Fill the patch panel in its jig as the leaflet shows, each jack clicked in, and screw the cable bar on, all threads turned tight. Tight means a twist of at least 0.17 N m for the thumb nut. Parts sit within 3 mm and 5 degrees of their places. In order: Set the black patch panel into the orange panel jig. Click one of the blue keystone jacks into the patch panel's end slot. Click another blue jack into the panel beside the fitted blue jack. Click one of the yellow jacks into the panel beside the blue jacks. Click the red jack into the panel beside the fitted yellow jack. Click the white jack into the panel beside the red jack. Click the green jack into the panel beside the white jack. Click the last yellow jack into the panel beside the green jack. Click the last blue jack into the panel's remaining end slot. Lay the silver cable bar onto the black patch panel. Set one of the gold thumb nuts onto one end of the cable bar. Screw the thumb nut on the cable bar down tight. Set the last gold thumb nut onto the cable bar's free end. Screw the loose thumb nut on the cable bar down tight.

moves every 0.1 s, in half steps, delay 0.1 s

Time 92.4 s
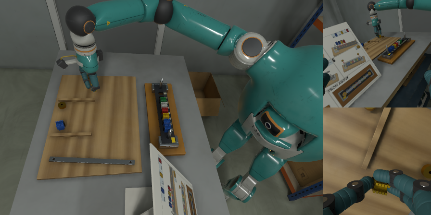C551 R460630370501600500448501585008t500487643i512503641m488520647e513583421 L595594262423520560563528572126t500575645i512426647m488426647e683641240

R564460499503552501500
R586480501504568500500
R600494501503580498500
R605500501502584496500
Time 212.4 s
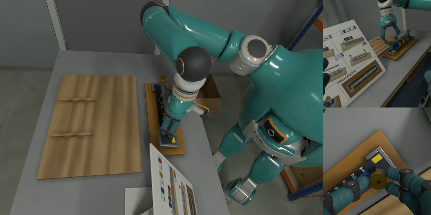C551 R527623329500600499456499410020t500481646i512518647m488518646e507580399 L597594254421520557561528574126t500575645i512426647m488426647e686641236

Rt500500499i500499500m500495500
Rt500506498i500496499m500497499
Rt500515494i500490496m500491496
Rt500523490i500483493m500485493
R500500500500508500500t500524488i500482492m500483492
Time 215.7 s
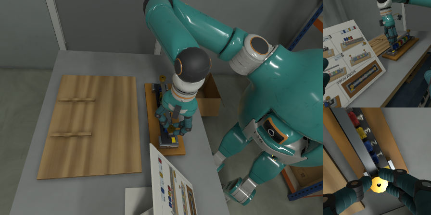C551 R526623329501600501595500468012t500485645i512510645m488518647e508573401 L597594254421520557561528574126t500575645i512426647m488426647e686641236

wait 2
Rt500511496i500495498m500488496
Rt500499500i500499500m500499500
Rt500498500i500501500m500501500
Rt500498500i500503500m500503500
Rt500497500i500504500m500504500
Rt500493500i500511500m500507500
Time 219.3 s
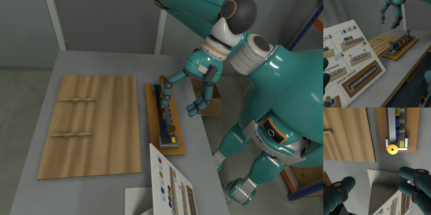C551 R526597329469591472594533503059t500461646i512537647m488537647e514565410 L597594254421520557561528574126t500575645i512426647m488426647e686641236

done
